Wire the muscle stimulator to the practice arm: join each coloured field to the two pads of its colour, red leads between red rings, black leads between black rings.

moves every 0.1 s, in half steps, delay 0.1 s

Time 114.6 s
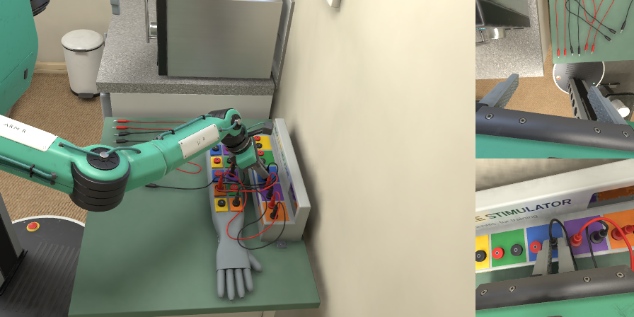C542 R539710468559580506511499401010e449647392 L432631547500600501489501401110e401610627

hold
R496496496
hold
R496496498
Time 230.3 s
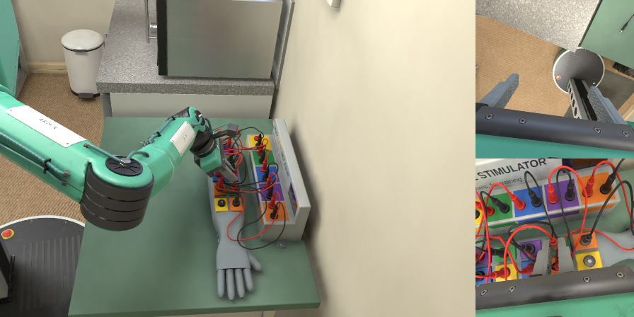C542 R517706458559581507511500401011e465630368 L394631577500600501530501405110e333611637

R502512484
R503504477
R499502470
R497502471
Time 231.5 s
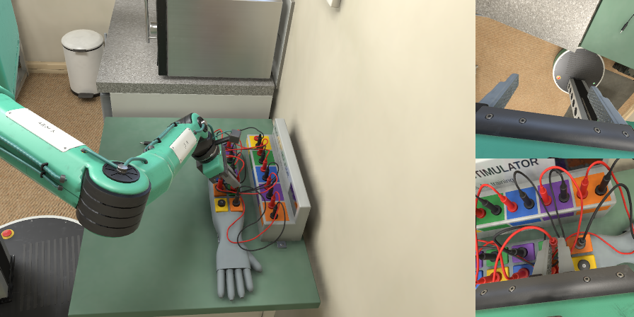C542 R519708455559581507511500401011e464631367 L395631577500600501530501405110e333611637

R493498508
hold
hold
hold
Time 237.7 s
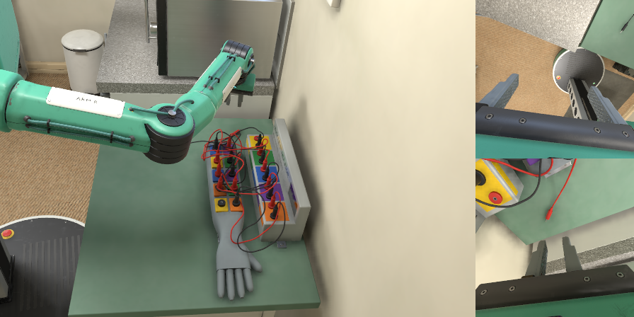C542 R515696528505594535401500514025e477642422 L394632577500600501530501405110e333611637

R493512517507510499500e474596522
R500520506508516497500e448652529
R506538502512526496500e421680542
R510548502517534494500e398674556
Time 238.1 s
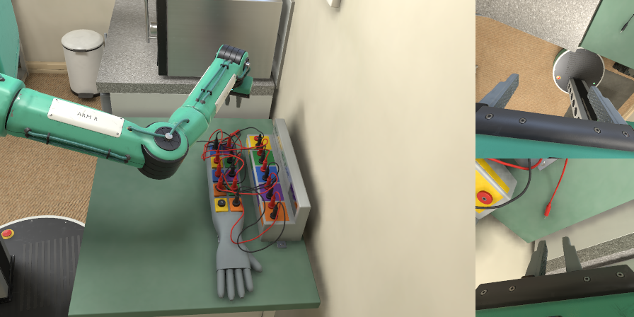C542 R514699531510592539403500523025e472660425 L394632577500600501530501405110e333611637

R507556505518536492500e386654564
R507556505516536491500e385624566
R505556504516536491500e386600569
R506552502515536489500e392578565
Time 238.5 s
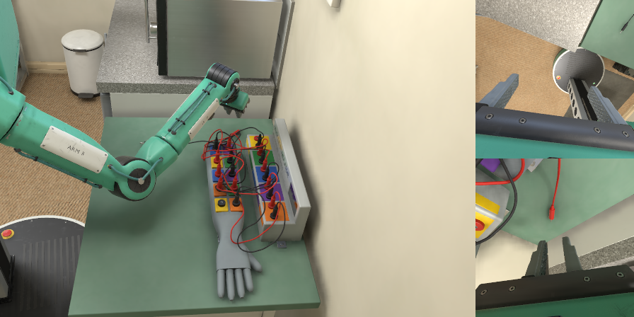C542 R516710533523586546411500545025e450692436 L394632577500600501530501405110e333611637

R504544501513530490500e407554555
R502530501510522491500e434532542
R500512500e466514525
hold
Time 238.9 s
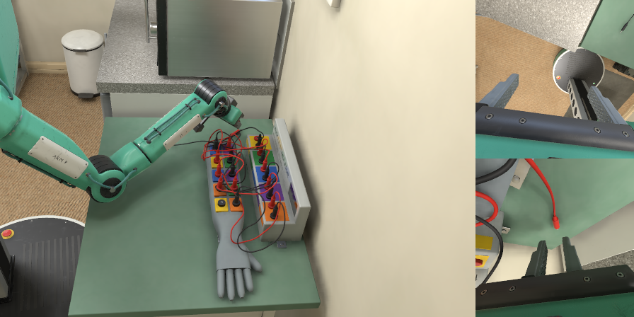C542 R517719534538579548422499563025e431704447 L394631577500600501530501405110e333610637

hold
R498498499
hold
hold
R498498499
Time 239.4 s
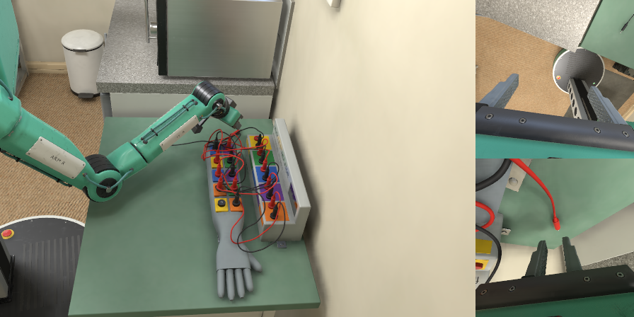C542 R517719534539579548423500564025e429705448 L394631577500600501530501405110e333610637

R498498499
R498498499
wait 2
R506522511e491496529
R514546525e487492542
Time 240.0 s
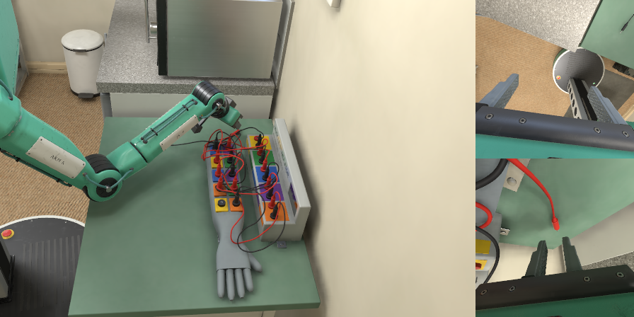C542 R517720534540579548423500564025e429705448 L394631577500600501530501405110e333610637

R513558527500498500500
R509550514
R503530503
hold
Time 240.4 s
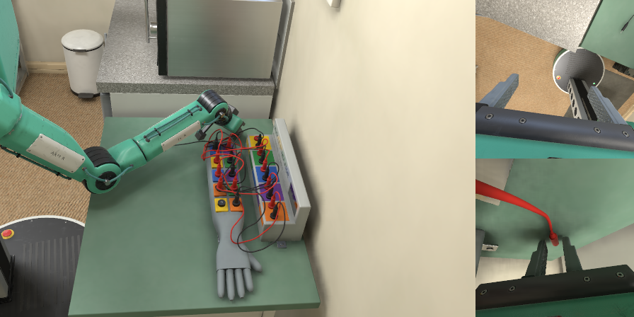C542 R519731539539579548422500563025e427704454 L394632577500600501530501405110e333610637

hold
hold
R499498497500500500475
hold
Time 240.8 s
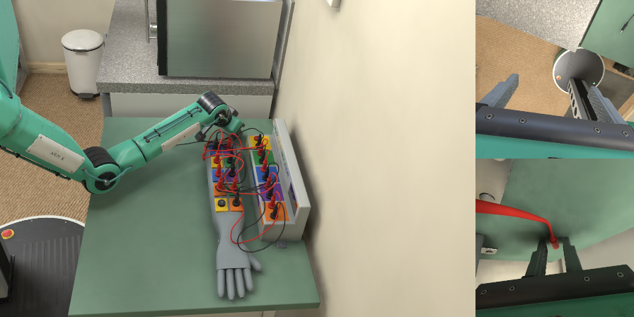C542 R519731539539579548422500563025e427704454 L394631577500600501530501405110e333610637

hold
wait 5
R501498498
hold
hold
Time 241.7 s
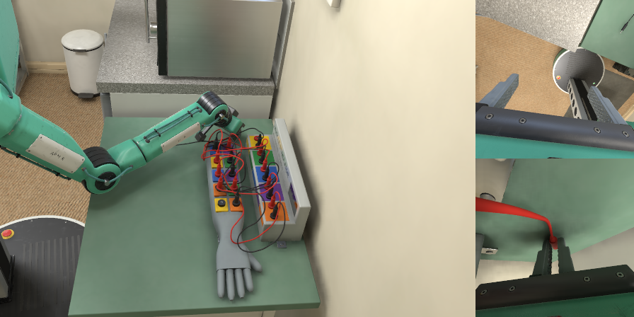C542 R519731539539579548422500563010e427704454 L394632577500600501530501405110e333610637

hold
R499480497494492504500
R501462496488482508500
R505450493483476510500
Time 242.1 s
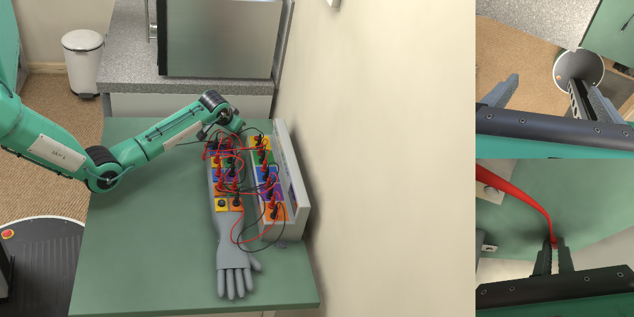C542 R520729539536581547420500560010e428703454 L394631577500600501530501405110e333610637

R506454491480472513500
R506452491478470513500
R506454490478470513500
R507454488477470510500
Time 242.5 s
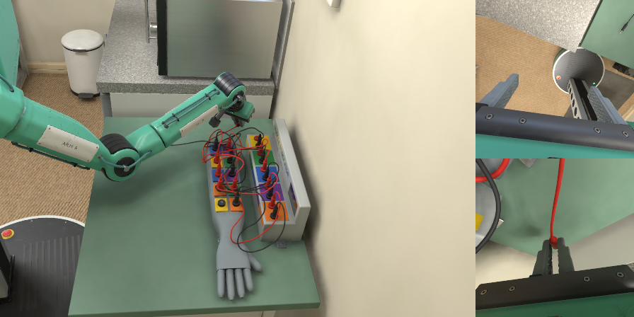C542 R521720538519590540410501543010e440693457 L394632577500600501530501405110e333610637

R508454486477470510500
R509456484475472507500
R510458485476472506500
R510458485474470505500
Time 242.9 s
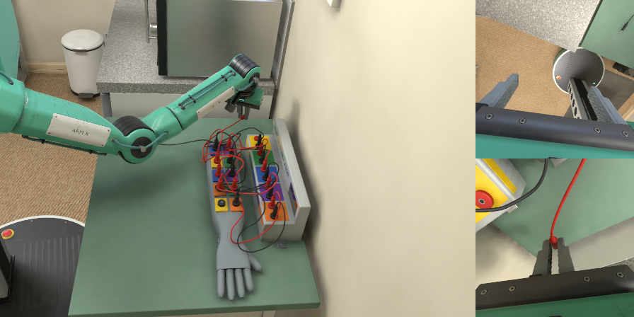C542 R523711535506596526403500523010e450680460 L394632577500600501530501405110e333610637

R509456484475470503500
R509458484476470501500
R509460482474470500500
R510460480475470499500
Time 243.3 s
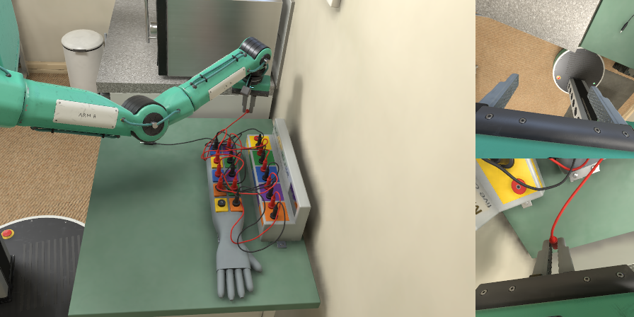C542 R526703532500600509400500501010e457666464 L394632577500600501530501405110e333610637

R511462478475470499500
R509464478474470496500
R509464478474470494500
R509468478475472492500
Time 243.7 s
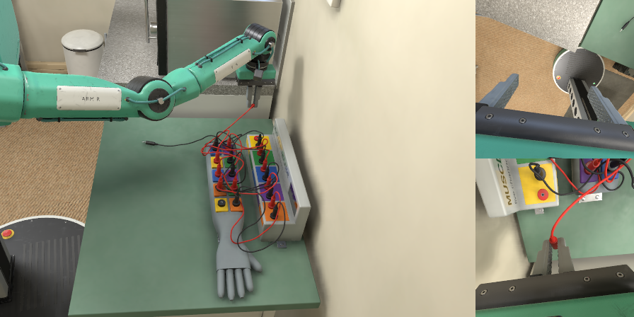C542 R528695528502600490402500479010e460654469 L394632577500600501530501405110e333610637

R510470474475472492500
R509474471476470490500
R510476470477470489500
R511482468477470489500
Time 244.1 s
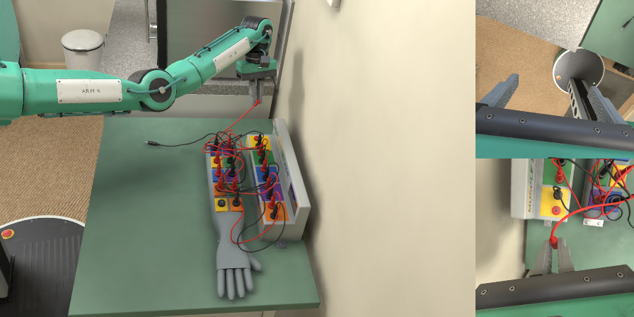C542 R531690524512596475409500459010e461649470 L394632577500600501530501405110e333610637

R511484468478472489500e508508475
R509490467479472487500
R510496465480470486500
R507504466481470484500
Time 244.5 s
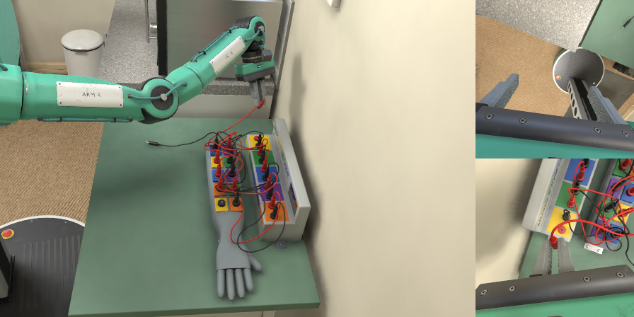C542 R534687517527589464420500440010e463653464 L394632577500600501530501405110e333610637

R508510469481472482500
R506520474481472482500
R504524480482470480500
R500530485485470479500
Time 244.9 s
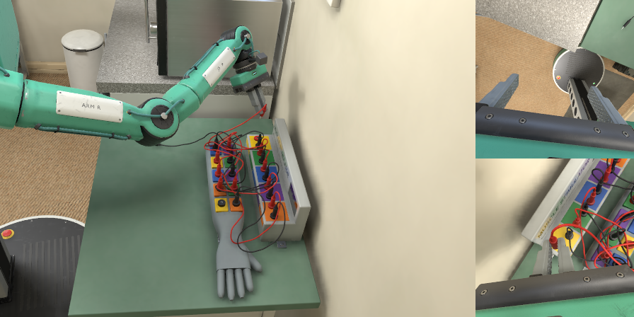C542 R536691512546579460435500424010e464661455 L394631577500600501530501405110e333610637

R498534488485472479500
R497536492487472480500
R495536496488472480500
R497536497491478484500
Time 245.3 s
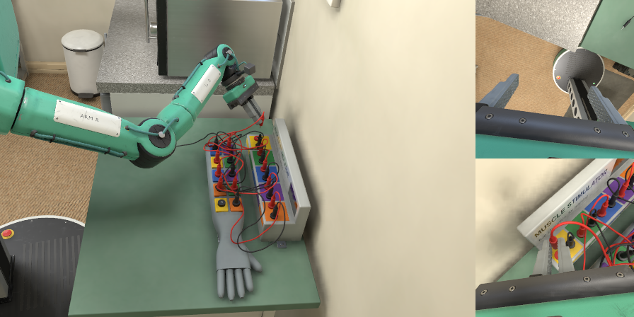C542 R535698510565567464452500412010e464669445 L394631577500600501530501405110e333610637

R498534499496486490500e496514483
R498522499500494496500
hold
hold
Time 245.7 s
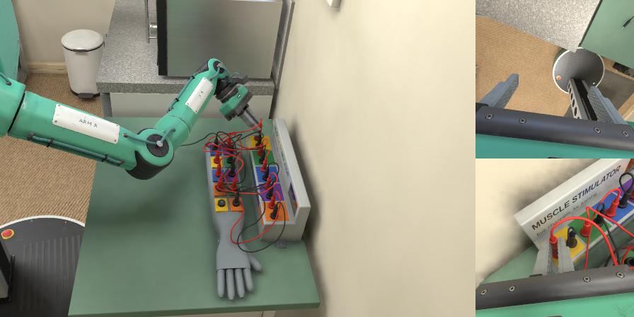C542 R535704510573561469460500408010e463673440 L394632577500600501530501405110e333610637

hold
R493502501504500510500
R488504504508500518500
R490506504506500513500
R496508500502500505500
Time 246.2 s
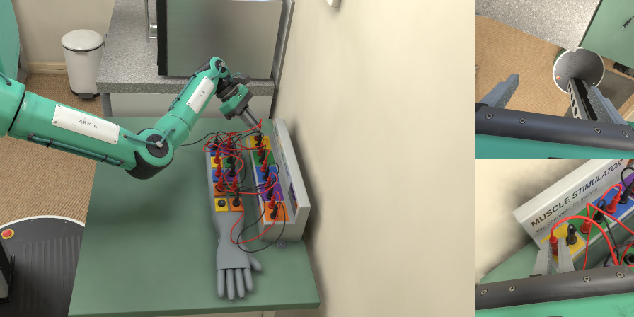C542 R534705511570565470460500408010e463673440 L394632577500600501530501405110e333610637

R499512497
R499512497
R497510497
hold
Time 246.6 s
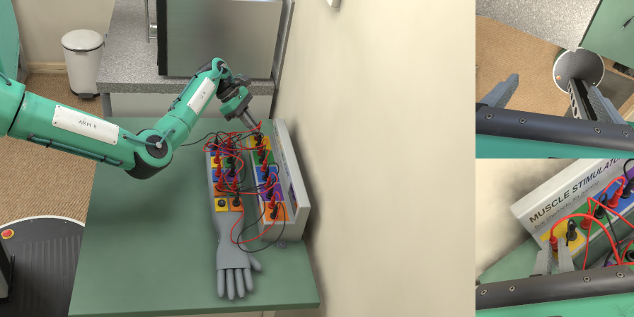C542 R534707511567568471460500408010e462674441 L394631577500600501530501405110e333610637

hold
R499502497
R501496496
hold
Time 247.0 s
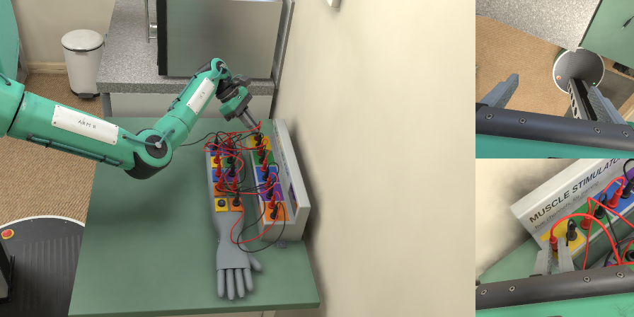C542 R534707511567568471460500408010e462674441 L394632577500600501530501405110e333610637

R500498496
R497504497
R497508497
hold
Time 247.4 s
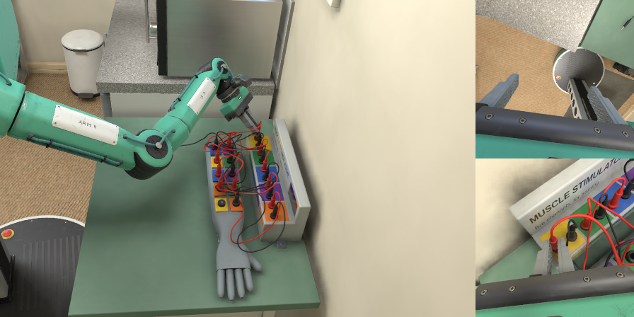C542 R534707511567568471460500408010e462674441 L394631577500600501530501405110e333610637

hold
hold
R496502499
R494496500
hold
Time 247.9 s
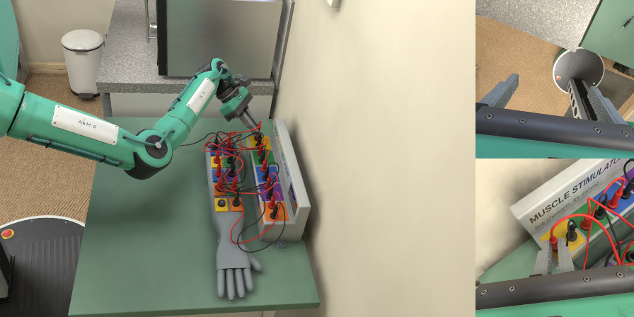C542 R534707511567568471460500408010e462674441 L394632577500600501530501405110e333610637

R494498500
R496504499
R497508497
R499508497
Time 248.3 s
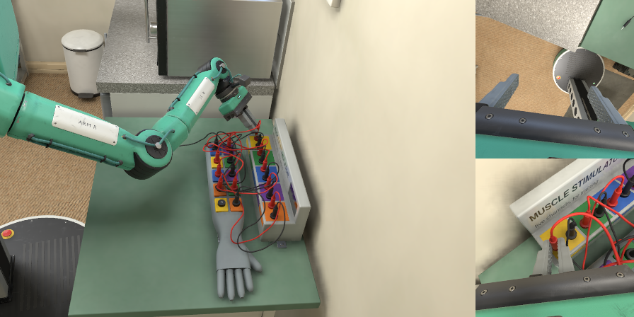C542 R533707512567568471460500408010e462675441 L394631577500600501530501405110e333610637

hold
hold
R499498497
R499490497
R499484497
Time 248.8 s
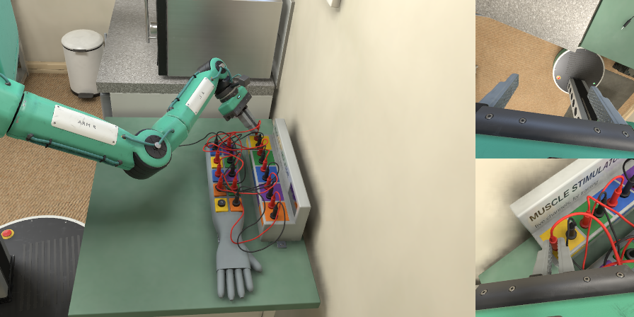C542 R533707512567568471460500408010e462675441 L394632577500600501530501405110e333610637

R499484497
R497490497
hold
hold
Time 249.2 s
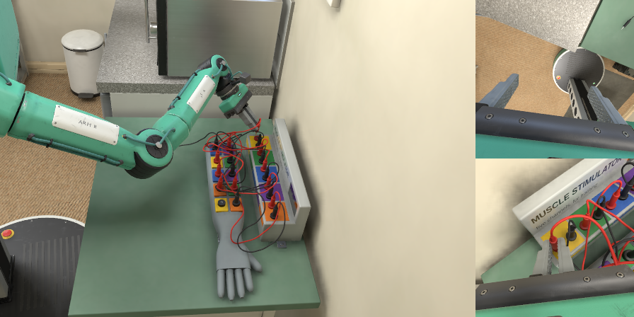C542 R533704512567569471460500408010e462674441 L394631577500600501530501405110e333610637

hold
hold
R501498498505500509500
R501502498509500516500
R501504498507500514500
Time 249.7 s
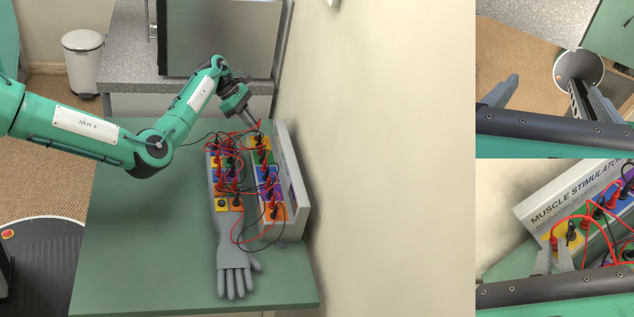C542 R533705512565570471460500408010e462674441 L394631577500600501530501405110e333610637

R499508497
R499510497e502498501
R499512497
R499508497
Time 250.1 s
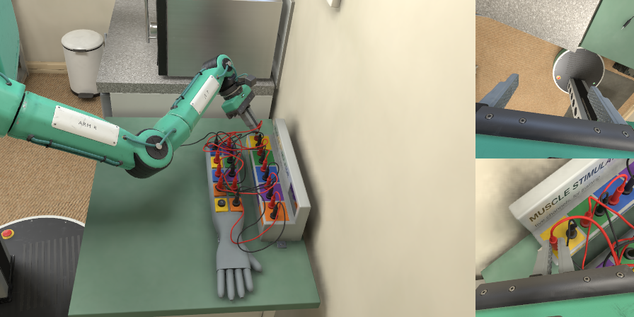C542 R533706512561575474460500408010e462674441 L394632577500600501530501405110e333610637

hold
hold
R499498497
R499492497501500498500
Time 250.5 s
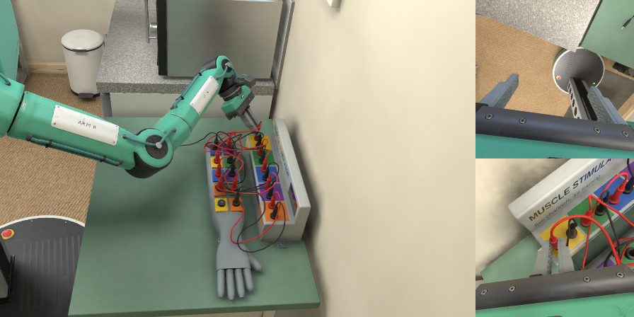C542 R533707512561574474460501408010e463674441 L394631577500600501530501405110e333610637

R501490496496500490500
R502492494490500481500
R502494494485500477500
R502496494487500480500
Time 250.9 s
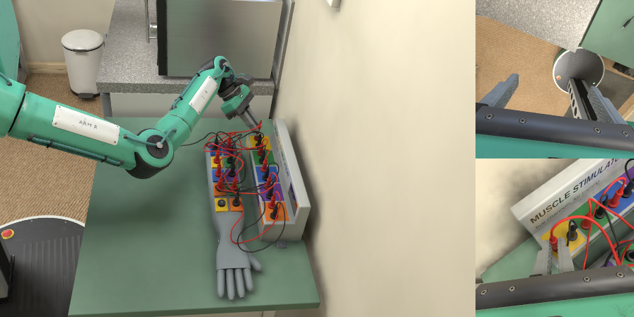C542 R534706511566570471460500408010e463674441 L394631577500600501530501405110e333611637

R501498496493500486500
R499498497
hold
hold
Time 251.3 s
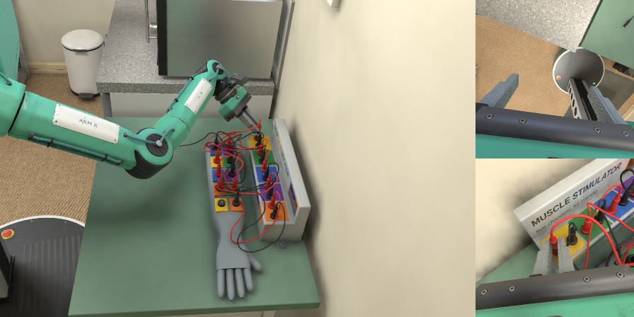C542 R534706511573560467460499408010e462674441 L394632577500600501530501405110e333611637

R500500496
R500504496
R498510495
R497514497
